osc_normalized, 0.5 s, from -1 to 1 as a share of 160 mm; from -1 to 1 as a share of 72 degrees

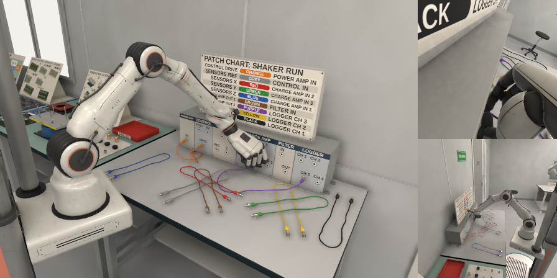R 773 -30 42, 26 5 -97, 31 -95 3, 0, tips 24 54 154, 27 81 156, 9 64 89, -15 61 80, -31 59 72. Base. Camera -87 -875 705, 54 74 -41, 82 -58 3

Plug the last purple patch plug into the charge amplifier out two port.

[0.026, 0.008, 0.002, 0.000, 0.000, 0.000, 1.00, -0.012, 0.001, 0.005, 0.000, 0.000, 0.000, 0.000, 0.000, 0.000, 0.000, 0.000, 0.000, 0.000, 0.000, 0.000, 0.000, 0.000, 0.000]
